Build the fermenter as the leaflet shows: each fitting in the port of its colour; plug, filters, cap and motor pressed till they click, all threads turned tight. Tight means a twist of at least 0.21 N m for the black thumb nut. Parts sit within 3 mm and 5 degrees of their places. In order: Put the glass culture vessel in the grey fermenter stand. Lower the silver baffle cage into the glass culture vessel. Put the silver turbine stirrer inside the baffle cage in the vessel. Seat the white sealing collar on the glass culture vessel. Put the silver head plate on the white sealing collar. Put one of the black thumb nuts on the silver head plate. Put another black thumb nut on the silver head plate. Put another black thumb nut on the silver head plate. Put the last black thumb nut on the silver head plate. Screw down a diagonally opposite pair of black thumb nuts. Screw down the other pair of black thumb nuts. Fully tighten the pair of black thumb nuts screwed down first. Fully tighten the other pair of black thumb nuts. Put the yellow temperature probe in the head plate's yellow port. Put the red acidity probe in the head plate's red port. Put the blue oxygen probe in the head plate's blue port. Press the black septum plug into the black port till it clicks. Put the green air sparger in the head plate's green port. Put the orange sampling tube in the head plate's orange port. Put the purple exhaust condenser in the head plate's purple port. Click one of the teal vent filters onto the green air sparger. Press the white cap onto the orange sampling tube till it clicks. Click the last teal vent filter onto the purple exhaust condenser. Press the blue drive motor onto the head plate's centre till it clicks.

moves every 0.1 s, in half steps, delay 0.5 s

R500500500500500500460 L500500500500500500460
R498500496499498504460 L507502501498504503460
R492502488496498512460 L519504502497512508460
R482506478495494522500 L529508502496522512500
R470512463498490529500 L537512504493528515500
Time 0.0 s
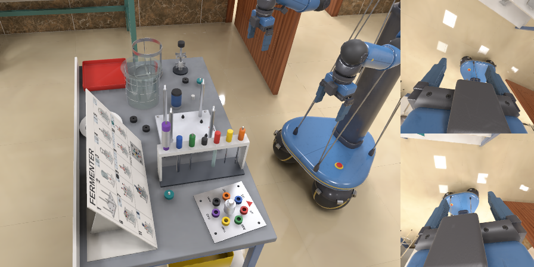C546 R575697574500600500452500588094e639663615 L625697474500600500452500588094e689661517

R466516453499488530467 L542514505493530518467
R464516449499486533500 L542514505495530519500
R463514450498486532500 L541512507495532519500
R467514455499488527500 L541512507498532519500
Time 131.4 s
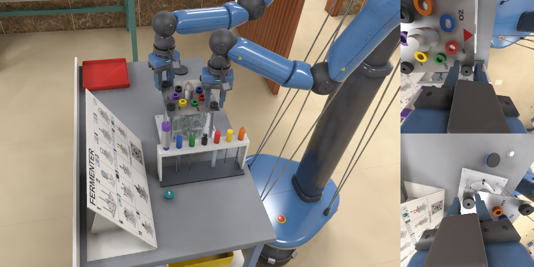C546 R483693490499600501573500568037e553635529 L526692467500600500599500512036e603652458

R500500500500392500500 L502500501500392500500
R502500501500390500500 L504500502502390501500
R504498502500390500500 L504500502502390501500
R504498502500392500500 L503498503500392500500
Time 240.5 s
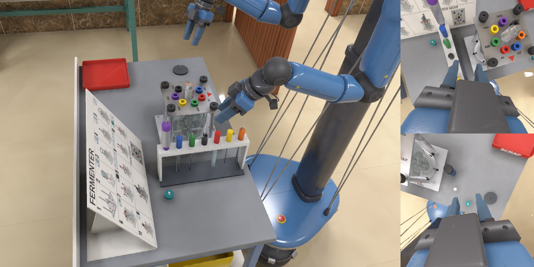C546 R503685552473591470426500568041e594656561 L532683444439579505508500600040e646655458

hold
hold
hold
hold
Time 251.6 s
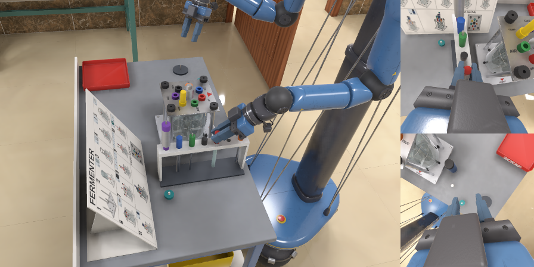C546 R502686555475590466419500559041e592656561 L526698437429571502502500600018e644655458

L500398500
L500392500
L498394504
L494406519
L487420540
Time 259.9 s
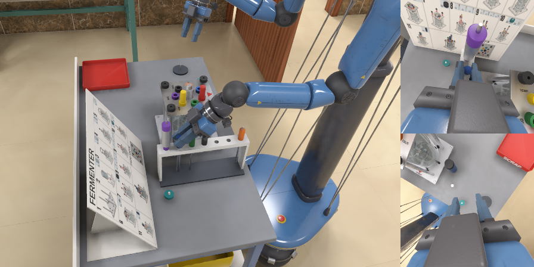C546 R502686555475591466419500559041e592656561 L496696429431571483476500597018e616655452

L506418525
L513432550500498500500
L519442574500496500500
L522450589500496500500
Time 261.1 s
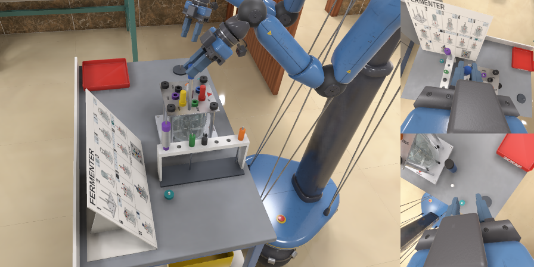C546 R502686555475591466419500559041e592656561 L504647457432571480472501596018e607653459

L512546542502498501500
L507548523
L504536511
L503518503500500500500
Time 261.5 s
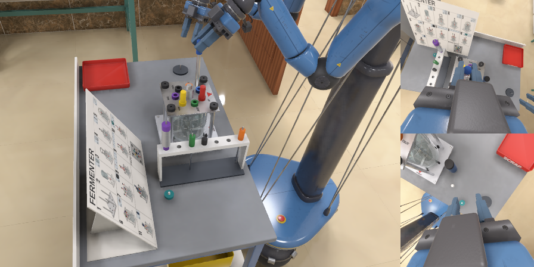C546 R502686555475591466419500559041e592656561 L509642477433571478469501595018e605652466

L502506501
hold
hold
L500518500
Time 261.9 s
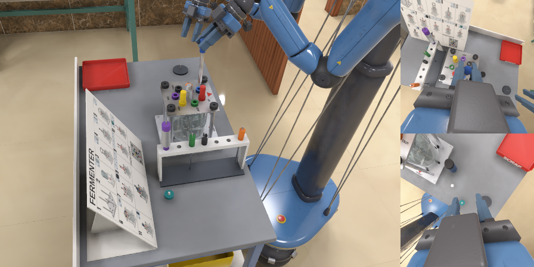C546 R502686555475590466419500559041e592656561 L511651485433571477468500595018e609653466

L500540500
L502558501
L502570501
L500576500
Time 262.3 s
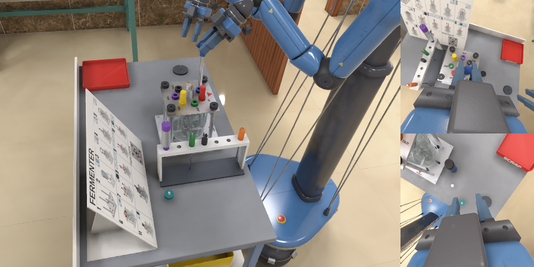C546 R502686555475590466419500559041e592656561 L511653486433571477468500595018e610653466

L502574501
L502564501
L503556499
L501546498
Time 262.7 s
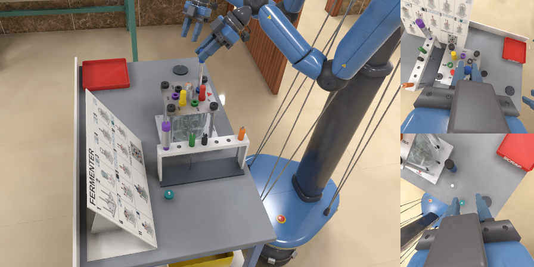C546 R502686555475590466419500559041e592656561 L511663486433571477468501595018e615655463

L500536500
L502526501
L502518501
hold
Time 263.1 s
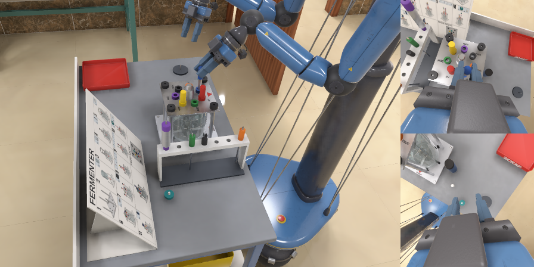C546 R502686555475590466419500559041e592656561 L511678486433570477468500595018e619655461

hold
hold
hold
hold
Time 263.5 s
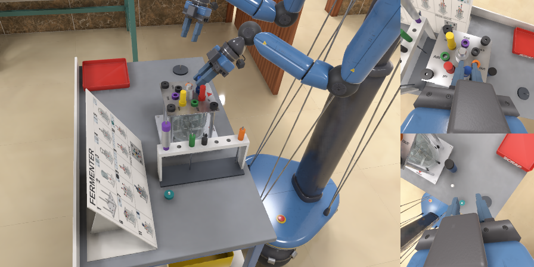C546 R502686555475590466419500559041e592656561 L511686486433571477468500595018e620656460

hold
hold
hold
hold
hold
L500498500500500500510
L500500500500500500507
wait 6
L506474501
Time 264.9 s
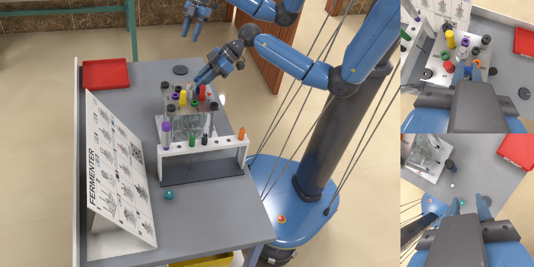C546 R502685555475590466419500559041e592656561 L511687486433570477468500595024e620656460

L512450499
L512448483502508495500
L509460460503516488500
L509476432502522486500
L510492408503528484500
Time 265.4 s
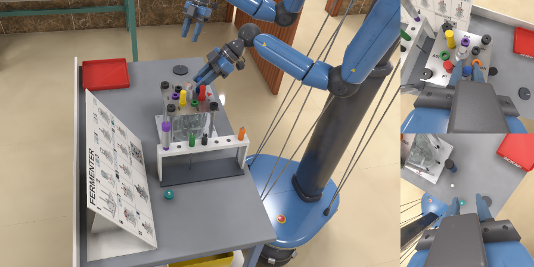C546 R502686555475590466419500559041e592656561 L512684486433570477468500595025e620656460

L513506398504528482500
L513514396502528481500
L514520399500530480500
L514520401499530482500
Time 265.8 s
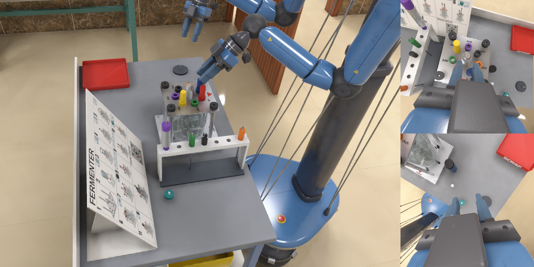C546 R502686555475590465419500559041e592656561 L514676480435575484476500597025e621656459

L513520407497526483500
L513518418496522485500
L509514436497518488500
L507508455498512490500
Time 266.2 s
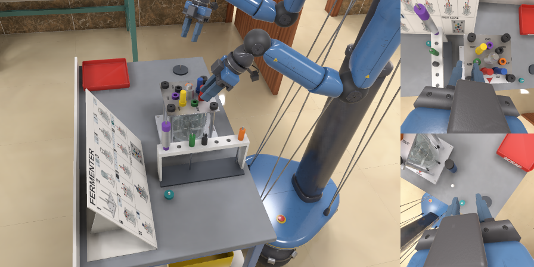C546 R502685555475590466419500559041e592656561 L517678455446584501501500600025e624656454

L503504477
L501500494498502499500
hold
hold
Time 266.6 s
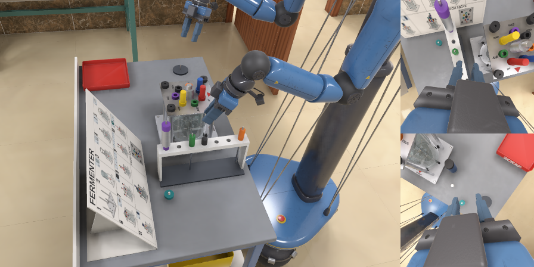C546 R502686555475590466419500559041e592656561 L519682438456589508518500598025e619656452

L499526502
L495552502
L492566503
L492566503
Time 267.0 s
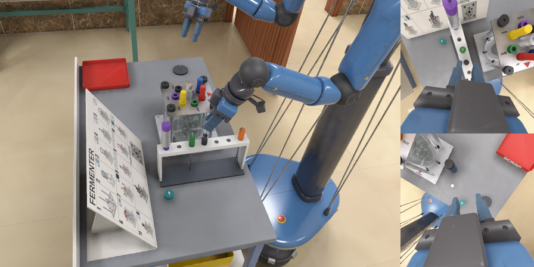C546 R502686555475590466419500559041e592656561 L520683434459591509522500598025e616655450

L497554503
L497536501
L500518500
L500504500
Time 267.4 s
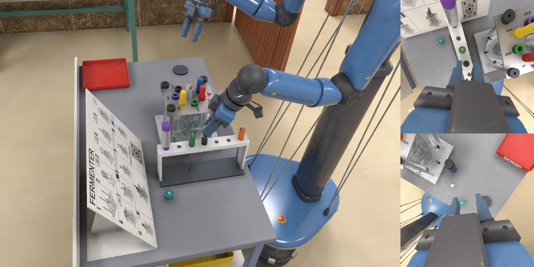C546 R502685555475590466419500559041e592656561 L519692434459591509522500598025e618656451

hold
hold
L500500500500500500475
hold
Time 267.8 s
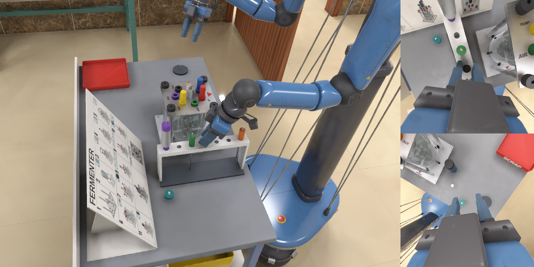C546 R502686555475590466419500559041e592656561 L518701434459591509522500598025e619656451

hold
hold
hold
hold
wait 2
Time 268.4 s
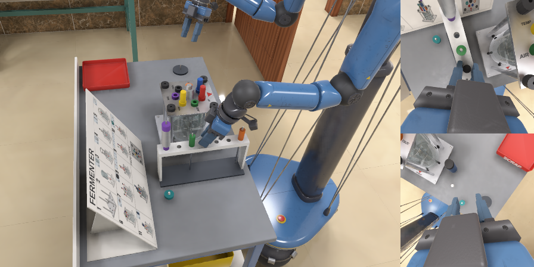C546 R502686555475590466419500559041e592656561 L518701434459591509522500598018e619656451

L500472500
L498446504
L491430520
L485426539
L473430560
L467438575
L463444582
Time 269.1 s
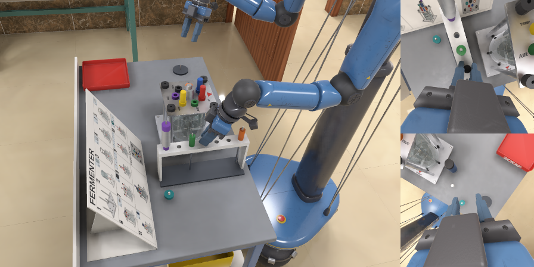C546 R502686555475590466419500559041e592656561 L518697434459591509522501598018e618656451

L462448584
L463456588
L462466590
L462486590
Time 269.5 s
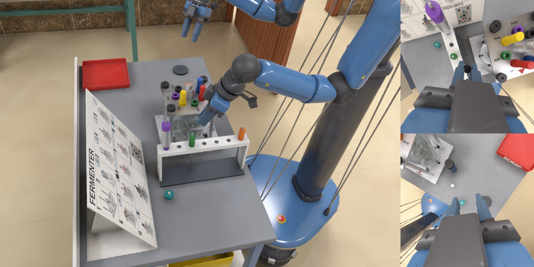C546 R502685555475590466419500559041e592656561 L513682445459591508522501598018e611654452

L460510589502502501500
L466532577
L475544561
L484542541
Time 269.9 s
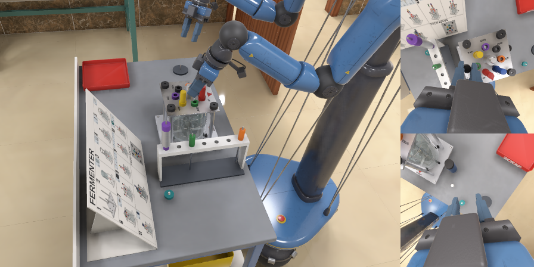C546 R502686555475591466419500559041e592656561 L505671464459591508522501598018e600651457

L490534522
L497520507
hold
hold
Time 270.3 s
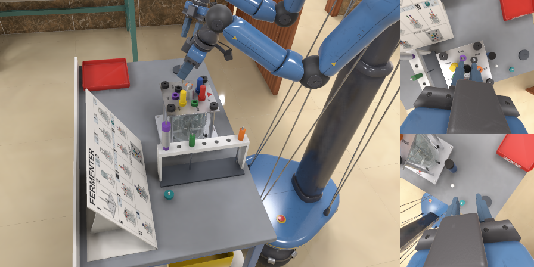C546 R502686555475591466419500559041e592656561 L498674480459591509522500597018e595649461

hold
L500508500
L501518498
L501520498
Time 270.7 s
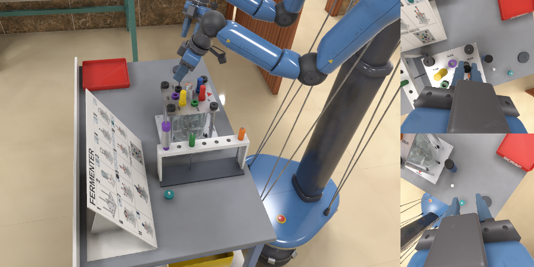C546 R502686555475590466419500559041e592656561 L495681487459591509522500597018e594649463

L501514498
L500506500
hold
hold
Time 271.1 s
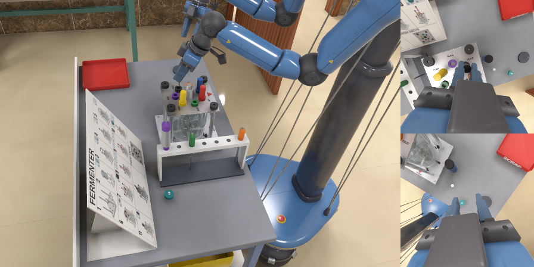C546 R502686555475590466419500559041e592656561 L495682487459591509522500597018e595649463

hold
L500510500498500499500
L500518500
L501516498
